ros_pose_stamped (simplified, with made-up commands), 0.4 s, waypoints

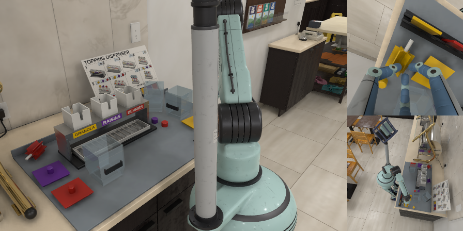R 360 -382 70, 0 0 -100, 6 100 0, 18, tips 0 -18 147, 15 8 147, -15 8 146. Base. Camera -364 634 698, 61 -63 -49, -72 -70 1
pose: {position: {x: 0.3603, y: -0.3824, z: 0.0699}, orientation: {x: 0.028, y: 1.000, z: -0.002, w: 0.001}}
gripper: {position: 0.0184}
thumb: {thumb_x: 0.0000, thumb_y: -0.0177, thumb_z: 0.1467}
index: {index_x: 0.0150, index_y: 0.0084, index_z: 0.1466}
middle: {middle_x: -0.0146, middle_y: 0.0083, middle_z: 0.1464}
base: {forward: 0.0000, left: 0.0000, turn_left: 0.000}

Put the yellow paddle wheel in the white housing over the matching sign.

pose: {position: {x: 0.3602, y: -0.3824, z: 0.0604}, orientation: {x: 0.028, y: 1.000, z: -0.002, w: 0.001}}
gripper: {position: 0.0174}
thumb: {thumb_x: 0.0000, thumb_y: -0.0152, thumb_z: 0.1467}
index: {index_x: 0.0132, index_y: 0.0074, index_z: 0.1466}
middle: {middle_x: -0.0128, middle_y: 0.0074, middle_z: 0.1465}
base: {forward: -0.0001, left: -0.0001, turn_left: 0.000}
